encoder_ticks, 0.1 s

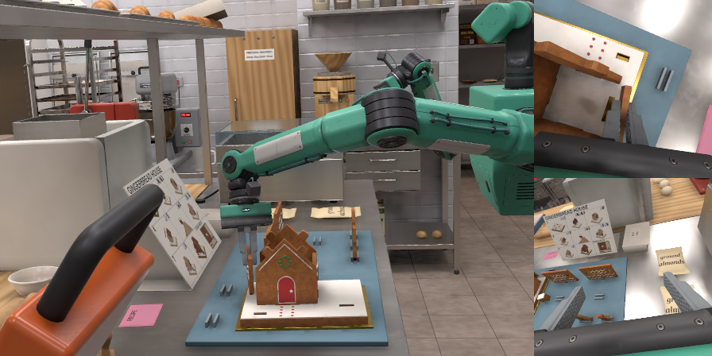R joints 19 69 30 142 -99 89 40, 438 -370 383, 82 21 -53, 16 -98 -13, 110. L joints 107 33 -125 71 -82 85 135, 706 365 124, -7 34 -94, 98 20 -1, 8. Torso joints 685. Base. Camera 493 1798 582, 11 -98 -19, -99 -11 -5
2269,2829,2386,3659,922,3066,2508,110,3265,2425,623,2858,1113,3018,3579,8,685,0,0,2048

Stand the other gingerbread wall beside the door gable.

2269,2828,2386,3659,922,3066,2507,110,3268,2431,623,2871,1108,3013,3572,0,685,0,0,2048
